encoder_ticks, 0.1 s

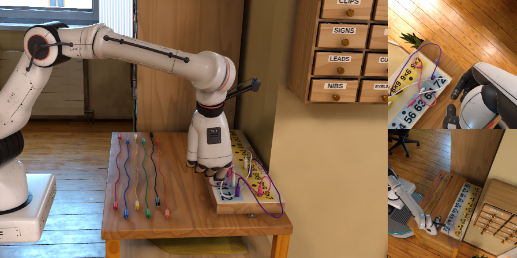R joints 24 27 72 -18 103 28, 647 -126 931, -2 78 -63, 10 -62 -78, 3, tips 25 49 155, 25 85 157, 9 62 105, -14 57 94, -31 56 85. Torso joints 332. Base. Camera 454 -1250 1438, 12 93 -35, 99 -11 5
2318,2354,2862,1847,3216,2364,3,25,49,155,25,85,157,9,62,105,-14,57,94,-31,56,85,332,0,0,2048

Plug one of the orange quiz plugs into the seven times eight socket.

2295,2345,2863,1752,3293,2563,3,24,49,155,25,84,157,8,61,105,-14,57,93,-30,56,85,332,0,0,2048
